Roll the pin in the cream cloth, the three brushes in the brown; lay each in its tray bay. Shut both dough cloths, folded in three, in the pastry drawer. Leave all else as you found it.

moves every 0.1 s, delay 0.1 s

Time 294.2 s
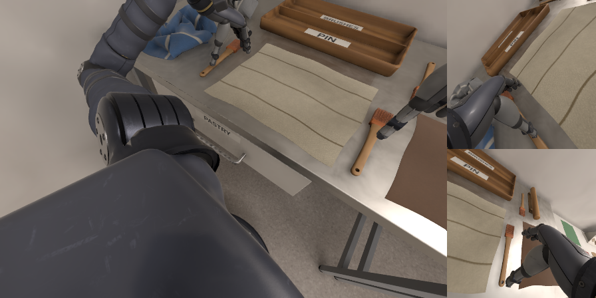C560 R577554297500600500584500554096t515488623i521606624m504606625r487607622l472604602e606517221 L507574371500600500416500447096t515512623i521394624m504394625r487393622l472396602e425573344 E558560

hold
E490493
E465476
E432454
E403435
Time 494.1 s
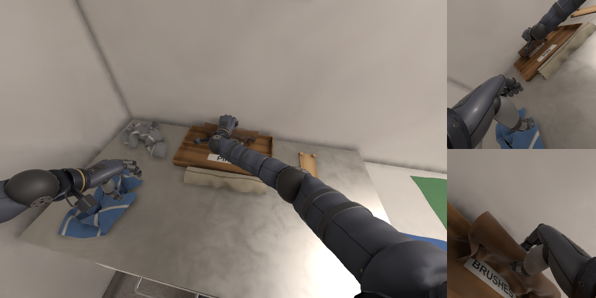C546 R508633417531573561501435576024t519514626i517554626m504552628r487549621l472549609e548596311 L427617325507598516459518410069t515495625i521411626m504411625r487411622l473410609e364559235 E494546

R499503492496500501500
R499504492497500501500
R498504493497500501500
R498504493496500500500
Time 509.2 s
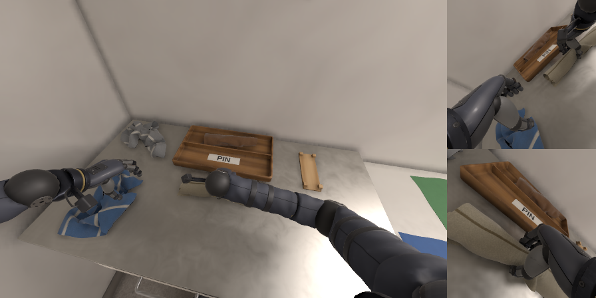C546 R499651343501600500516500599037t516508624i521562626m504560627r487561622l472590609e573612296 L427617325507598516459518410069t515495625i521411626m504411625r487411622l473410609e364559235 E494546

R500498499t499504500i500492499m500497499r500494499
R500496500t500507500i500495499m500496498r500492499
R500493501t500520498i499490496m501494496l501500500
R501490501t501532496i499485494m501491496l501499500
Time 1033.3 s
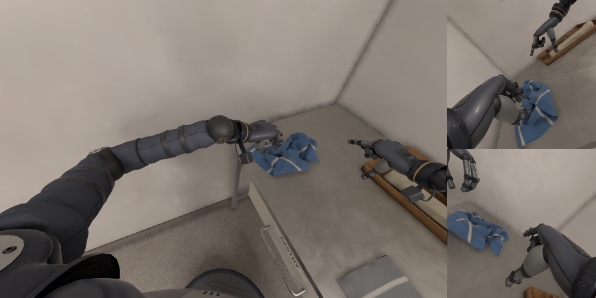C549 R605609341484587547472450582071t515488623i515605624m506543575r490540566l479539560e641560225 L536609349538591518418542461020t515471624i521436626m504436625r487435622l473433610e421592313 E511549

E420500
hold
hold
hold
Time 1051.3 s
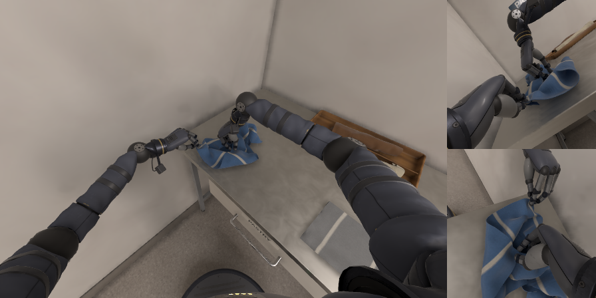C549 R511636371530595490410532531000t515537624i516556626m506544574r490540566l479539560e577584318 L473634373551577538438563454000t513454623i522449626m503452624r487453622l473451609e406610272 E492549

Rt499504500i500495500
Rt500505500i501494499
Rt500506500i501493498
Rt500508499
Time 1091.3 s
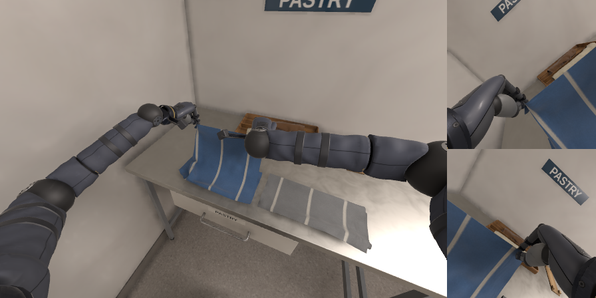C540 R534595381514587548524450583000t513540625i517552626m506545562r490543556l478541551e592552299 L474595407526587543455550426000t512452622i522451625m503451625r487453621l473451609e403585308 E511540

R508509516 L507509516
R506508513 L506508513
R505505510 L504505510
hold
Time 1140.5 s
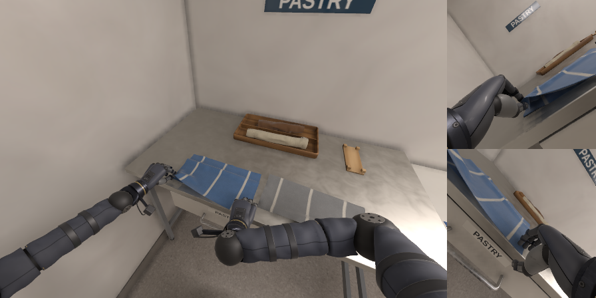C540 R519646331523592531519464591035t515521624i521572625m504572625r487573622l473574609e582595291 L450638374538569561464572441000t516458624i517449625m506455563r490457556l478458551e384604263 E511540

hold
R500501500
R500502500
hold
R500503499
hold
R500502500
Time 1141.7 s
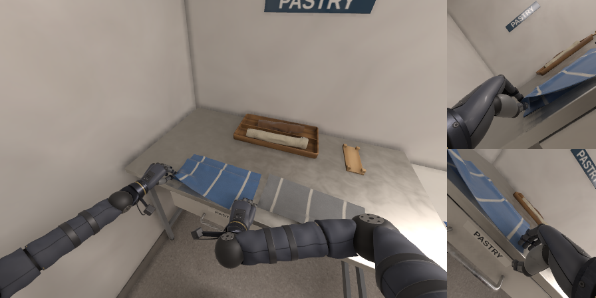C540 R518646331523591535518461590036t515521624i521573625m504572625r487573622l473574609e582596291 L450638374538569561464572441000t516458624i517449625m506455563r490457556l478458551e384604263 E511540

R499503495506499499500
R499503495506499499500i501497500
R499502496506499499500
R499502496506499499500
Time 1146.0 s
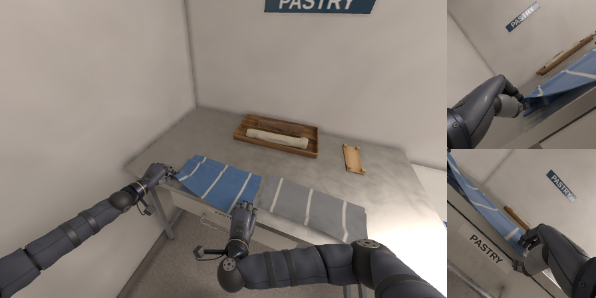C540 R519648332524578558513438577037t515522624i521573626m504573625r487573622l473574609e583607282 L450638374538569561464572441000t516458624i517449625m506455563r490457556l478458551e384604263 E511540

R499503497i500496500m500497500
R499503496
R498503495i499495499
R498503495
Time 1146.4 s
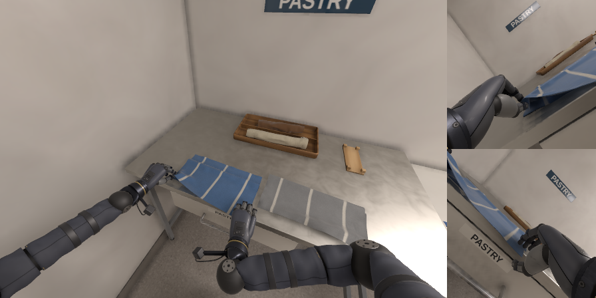C540 R518648331524577558513438577037t515522624i521574626m504573626r487573622l473574609e583608282 L450638374538569561464572441000t516458624i517449625m506455563r490457556l478458551e384604263 E511540

R498503495i500495499m500496499
R499503494i500495499
R498504494
R498504495
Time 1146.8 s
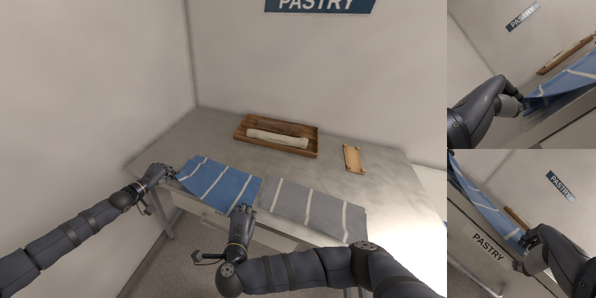C540 R518648329524577558513438577036t515521624i521572625m504572625r487573622l473574609e582609282 L450638374538569561464572441000t516458624i517449625m506455563r490457556l478458551e384604263 E511540

R498503495
R499503496m501496500
Ri500495500
R500504499
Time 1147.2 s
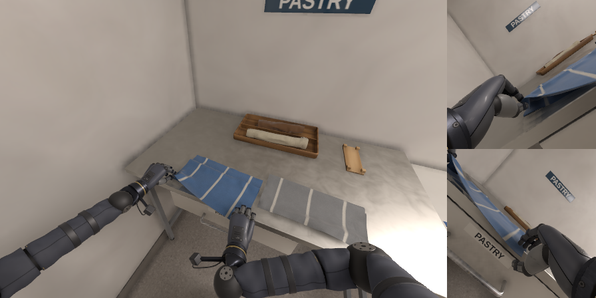C540 R517648328524577558513438577036t515521624i521572625m504573626r487573622l473574609e581609281 L450638374538569561464572441000t516458624i517449625m506455563r490457556l478458551e384604263 E511540

Rm500495499
Ri500494499
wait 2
R500502501t500505500i500497499m500498499r500495500l500496500
R500500503i500499500e501504496
R500500504t500505500m500499500r500495500l500496500e502506494
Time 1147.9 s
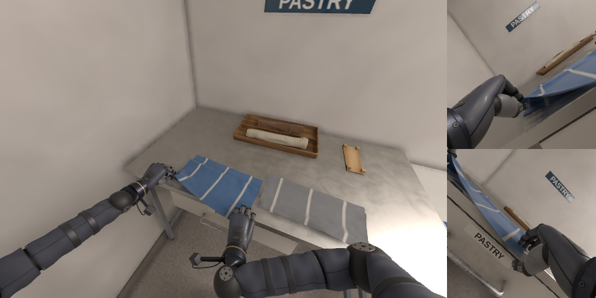C540 R517648328524577558513438577035t515522624i521572625m504572625r487572622l473573609e581609281 L450638374538569561464572441000t516458624i517449625m506455563r490457556l478458551e384604263 E511540

R501500504t500505500r500495500l500495500e502505494
R501500502r500495500l500495500e502505494
R501499500t500504500r500495500l500495500e502506494
R500499499t500504500r500495500l500494500e501506493
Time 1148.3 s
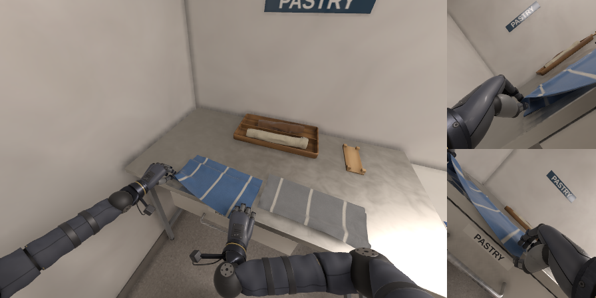C540 R517648329524578558513438578028t515529624i521572626m504571625r487565622l472567610e582612279 L450638374538569561464572441000t516458624i517449625m506455563r490457556l478458551e384604263 E511540

R499499498t499504500r500495500l500494500e500506493
R499499498t499504500r500495500l500494500e500506493
R499499497t500504500r500495500l500494500e500506493
R499498498t500504500r500495500l500494500e500506494
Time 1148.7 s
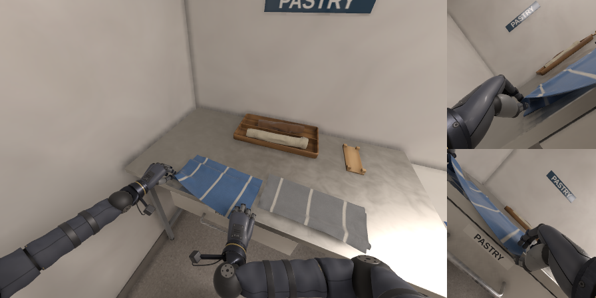C540 R517647328524578558513439578023t515533625i521571626m504571625r487558622l472560610e582614275 L450638373538569561464572441000t516458624i517449625m506455563r490457556l478458551e384604263 E511540

R499499498t500504500m500501500r500495500l500494500e500506493
Rt500504500r500494500l501494500e500506493
R500499499t500504500r500494500l501495500
Rt500505500r500495500
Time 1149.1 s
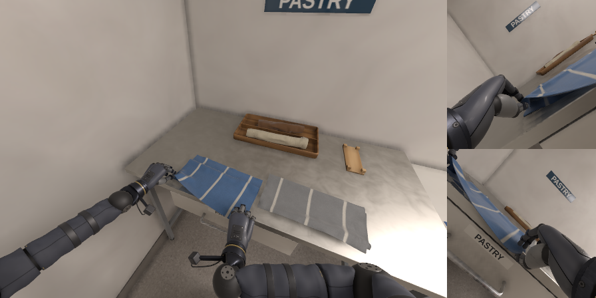C540 R516647327524578558513439578018t515538625i521571626m504572625r487552622l472552610e582617272 L450638374538569561464572441000t516458624i517449625m506455563r490457556l478458551e384604263 E511540

Rt500505500
Rt500506500
hold
Rt500505498i500497499m500498499r500509500l499505500
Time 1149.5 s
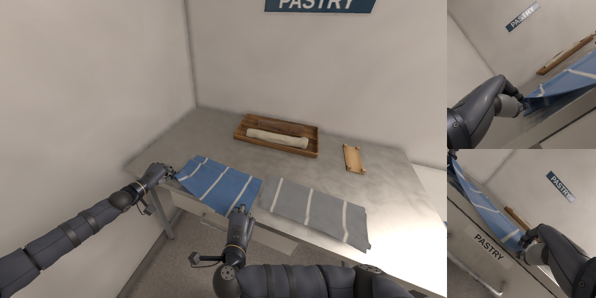C540 R516647327524578558513439578013t515544625i521571626m504572625r487547622l473549610e582617272 L450638373538569561464572441000t516458624i517449625m506455563r490457556l478458551e384604263 E511540

Rt501516494i500489498m500493499r500516500l500516500
Rt500501500i500495500m500495500r500498500l499502500
Ri500497501m500496501r500494500l500494499
Rt500492501i500502500m500496500r500493499l501493499
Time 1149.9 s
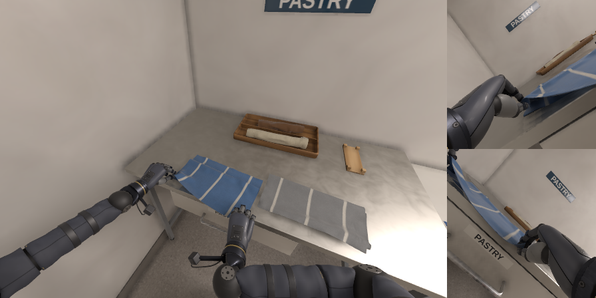C540 R516647327524578558513438578000t515552623i521566625m504568625r487557622l472559610e582617272 L450638373538569561464572441000t516458624i517449625m506455563r490457556l478458551e384604263 E511540

Rm500495500r501496499l501495499
Rt500496500m500495500
Rt499496500m500495500
R500499500i500501500m500494499
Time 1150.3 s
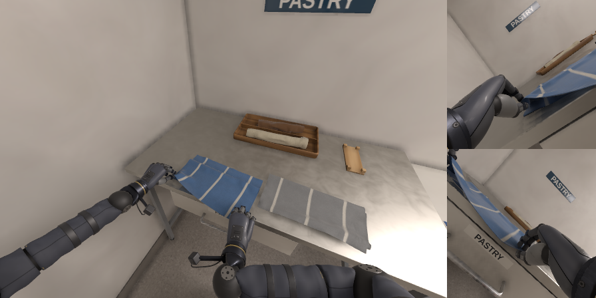C540 R516647327524578558513438578006t515544624i521568625m504563626r488548622l472550609e582617272 L450638374538569561464572441000t516458624i517449625m506455563r490457556l478458551e384604263 E511540

R501497501501499501500m500493499
R501494503502499501500m500494499
R502491504503499502500t500499500i500501500m500495500
R502489505504498502500m500495500
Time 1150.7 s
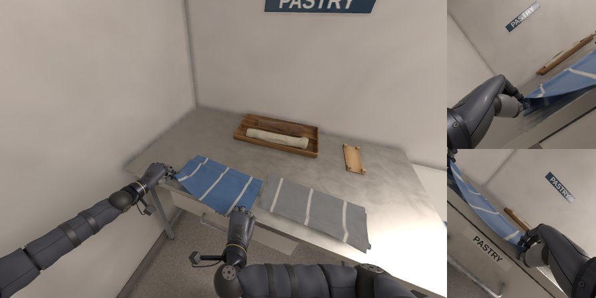C540 R517645328523577559513437577006t515542624i521569625m504557625r488547622l472549609e583616273 L450638373538569561464572441000t516458624i517449625m506455563r490457556l478458551e384604263 E511540

R502489505504498502500m500495500
R502490504503499502500t500499500i500501500m500495500
R501493503502499501500m500495500
R500496502t501504499i500499500m500498499r500508500l500504501
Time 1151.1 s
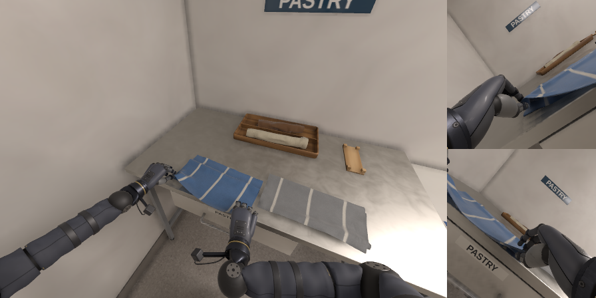C540 R517640330519575564513434574006t515540624i521570625m504552626r488547622l472549609e585615273 L450638374538569561464572441000t516458624i517449625m506455563r490457556l478458551e384604263 E511540

Rt502516494i500492498m501497497l500508500
Rt503527489i500487497m501494496
Rt503527487i500487497m501492496
Rt501520489
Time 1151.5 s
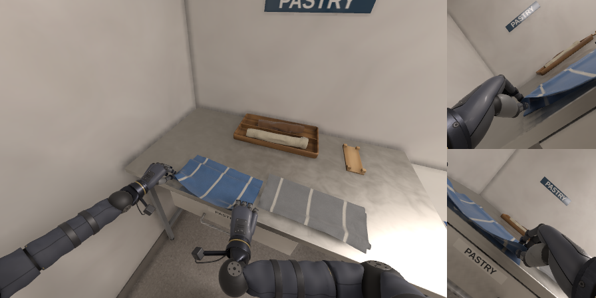C540 R517639331519574564513433573000t517549622i521564624m504551625r488555621l472555609e586615273 L450638374538569561464572441000t516458624i517449625m506455563r490457556l478458551e384604263 E511540

Rt501519489i499490497r500499500
Rm501491495l501499500
Rm501491496
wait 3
R502494504501499501500 L501495501499501500500
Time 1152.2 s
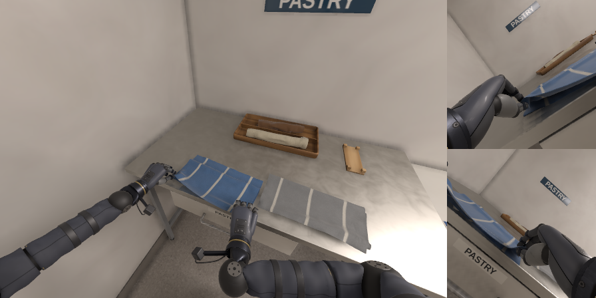C540 R517639331519574564513433573000t518550621i521564624m505550626r488554621l473556609e586615273 L450638373538569561464572441000t516458624i517449625m506455563r490457556l478458551e384604263 E511540

R504488508501498502500 L502489502
R507482512501498502500 L502483504499500501500
R508477515501498502500 L503479505498500502500
R508473517500498503500 L504476506498500502500
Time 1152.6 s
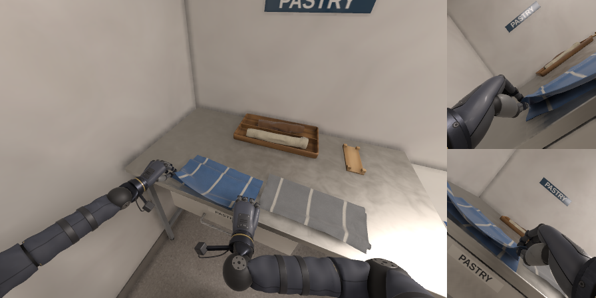C540 R519635334515574566512433573000t518550621i521564624m505550626r488554621l473556609e589612274 L450634374538570560463571440000t516458624i517449625m506455563r490457556l478458551e383602265 E511540

R507473517499498503500e511484509 L504476507498500501500
R508474517e509484510 L504475510498500501500
R508474518499501501500e506485510 L505474513498500501500
R508473518497501501500 L506473514498500501500
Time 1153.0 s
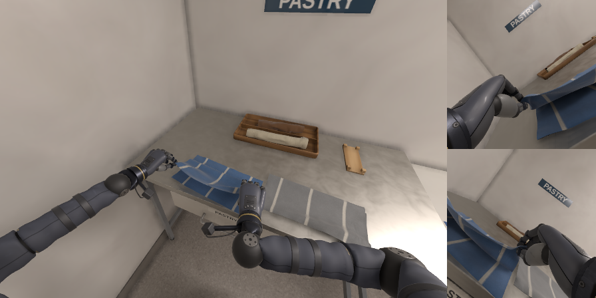C540 R522623341511575565513434574000t518550621i521564624m505550626r488554621l473556609e593606278 L452623378536573558461568438000t516458624i517449625m506455563r490457556l478458551e381597269 E511540

R507473517497501500500 L506473513498500502500
R506473514498502500500 L505472510498500502500
R505472511498502501500e500485511 L503471508498500501500
R504470508498501501500 L502471504498500501500
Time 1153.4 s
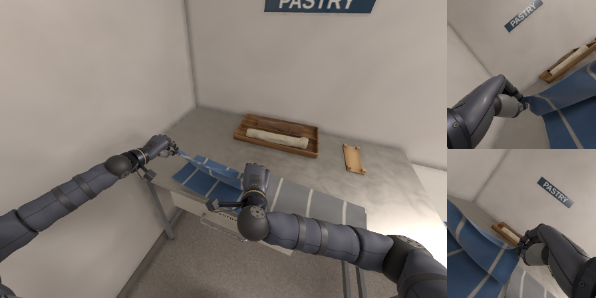C540 R525612349512577562515437576000t518550621i521564624m505550626r488554621l473556609e594600282 L454612383535576555460565436000t516458624i517449626m506455563r490457556l478458551e380591277 E511540

R503469506498500500500 L501470501498500501500
R502469504497500500500 L500469500497500501500
R502469504497500501500 L500468500497500502500
R501468503498500501500e499483511 L500467500
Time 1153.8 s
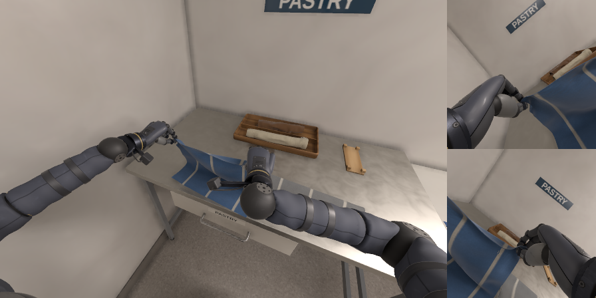C540 R526598352512580559516440578000t518550621i521564624m505550626r488554621l473556609e594594287 L455599384533578552459562433000t516458624i517449626m506455563r490457556l478458551e379583281 E511540

R501468502498500500500e497480512 L500468500498500501500
R500468501498500500500e496482511 L501468500498500501500
R500468501498500500500 L501468500498500501500
R500467500 L500467499
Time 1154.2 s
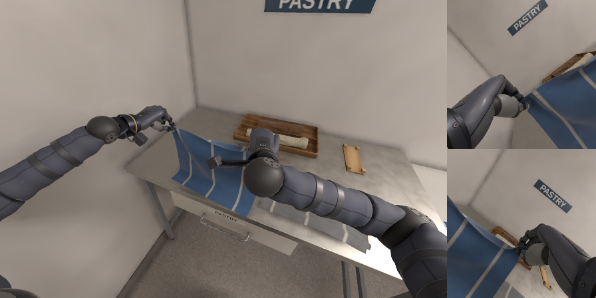C540 R527584353511582556517443580000t518550621i521564624m505550626r488554621l473556609e592586292 L455584384532581550458559431000t516457624i517449626m506455563r490457556l478458551e379578284 E511540

R500467499499500500500 L499467499499500501500
R500467498 L499467498499500501500
R500468498e494479509 L500467498499500501500
R499469498500500501500e494479508 L500468498499500501500
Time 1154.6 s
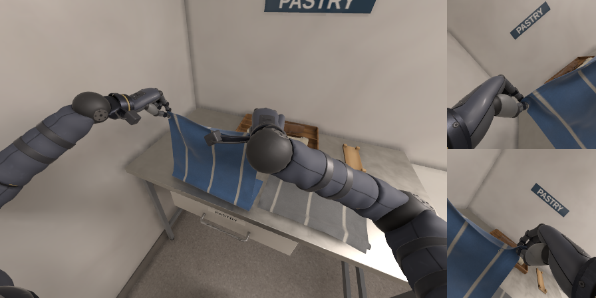C540 R527570352511583555517444581000t518550621i521564624m505550626r488554621l473556609e589579296 L454570384531582548457557430000t516457624i517449626m506455563r490457556l478458551e380574288 E511540

R500471498499500501500e494481507 L499471499
R500482499 L499482499
hold
hold
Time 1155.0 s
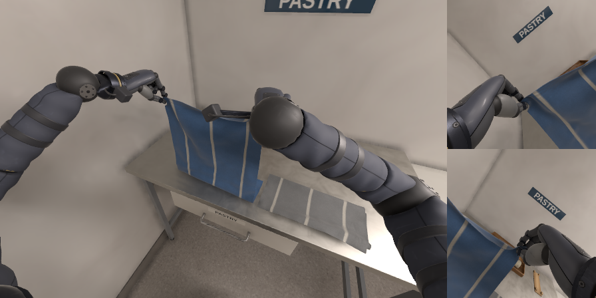C540 R526558352511584554517445582000t518550621i521564624m505550626r488554621l473556609e587571299 L454558383530583547456556430000t516457624i517449626m506455563r490457556l478458551e382571292 E511540

hold
hold
R501488501501501499500e502486502 L501488502
R501477504e501473504 L502477504
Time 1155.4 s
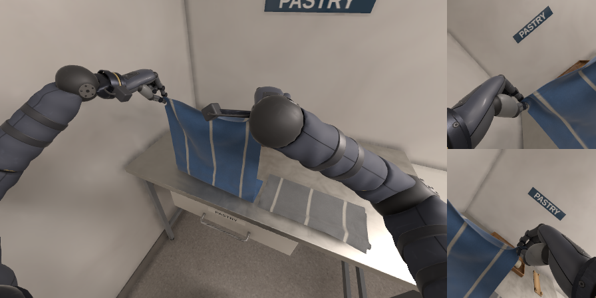C540 R526558352511584554517445582000t518550621i521564624m505550626r488554621l473556609e587571299 L454558383530583548456556430000t516457624i517449626m506455563r490457556l478458551e382571292 E511540

R504473509502501499500e501475503 L504474509501500499500
R506474514502501500500e502481501 L507475514502500499500
R509475518502501500500 L509475518502499499500
R510477521503501499500 L510476521502499499500
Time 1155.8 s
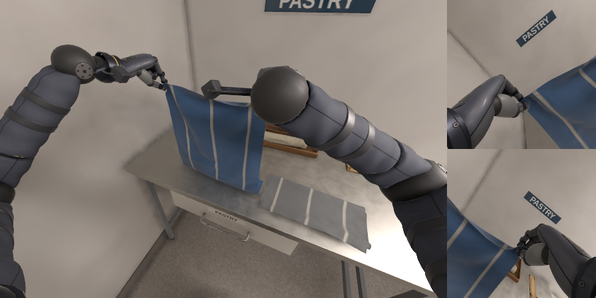C540 R528548356513582555518443580000t518550621i521564624m505550626r488554621l473556609e588561300 L456548387531582549457558431000t516457624i517449626m506455563r490457556l478458551e387569299 E511540

R511477522503501499500 L511477523502500499500
R511477524503501500500 L511477524502500499500
R510478523503501500500 L510478523502500499500
R510479521503501499500 L509479522502500499500
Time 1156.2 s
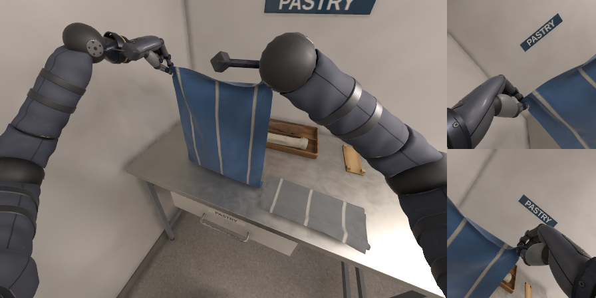C540 R532538366514580558518440578000t518550621i521564624m505550626r488554621l473556609e588556300 L460538397532580551458560432000t516458624i517449626m506455563r490457556l478458551e397566309 E511540

R509479521504501499500 L509479521503500499500
R509480521504501499500 L509479521503499498500
R510480521503501500500 L510480521503499498500
R511481522503501500500 L510481522503500498500
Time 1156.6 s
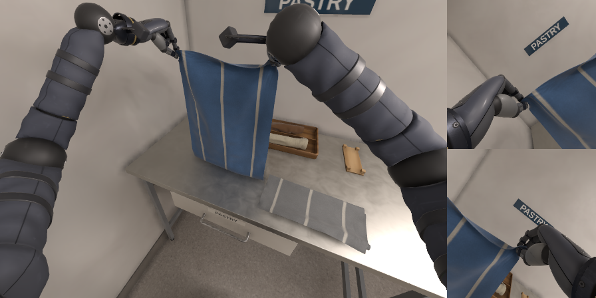C540 R536529375516577562519436575000t518550621i521564624m505550626r488554621l473556609e587552300 L465529407534578553459563434000t516458624i517449625m506455563r490457556l478458551e407561316 E511540

R510482523504501499500 L510482523503500498500
R510483522503501499500e496487500 L510483523503500499500
R508486518503501499500 L508487519503499499500
R506490513 L506490513
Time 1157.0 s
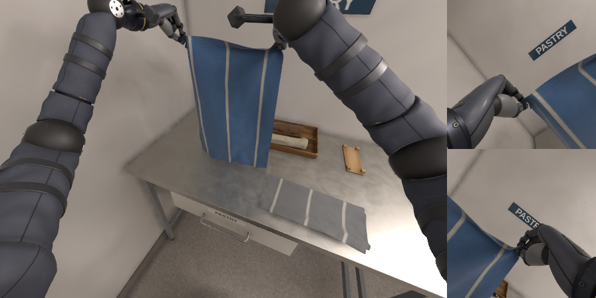C540 R541521386518574564520433572000t518550621i521564624m505550626r488554621l473556609e585546301 L469521417535575556460566436000t516458624i517449625m506455563r490457556l478458551e417554322 E511540

R503495506 L503494506
hold
hold
hold
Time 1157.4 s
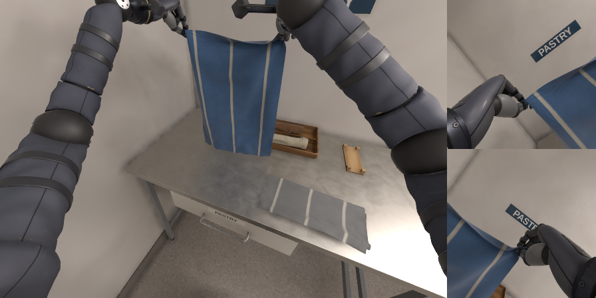C540 R543518389519573566519432571000t518550621i521564624m505550626r488554621l473556609e584544301 L471518421535574558461568437000t516458624i517449625m506455563r490457556l478458551e421551323 E511540

hold
hold
hold
hold
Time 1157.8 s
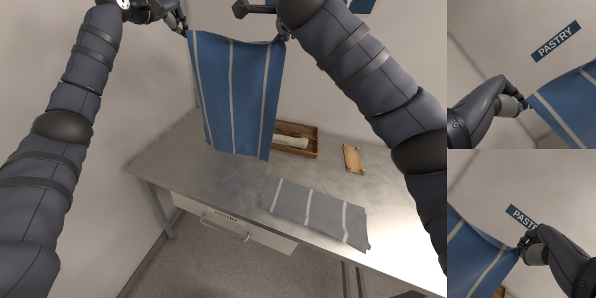C540 R543518389519573566519432570000t518550621i521564624m505550626r488554621l473556609e584544301 L471518421535574558462568437000t516458624i517449625m506455563r490457556l478458551e421551323 E511540

hold
hold
hold
hold
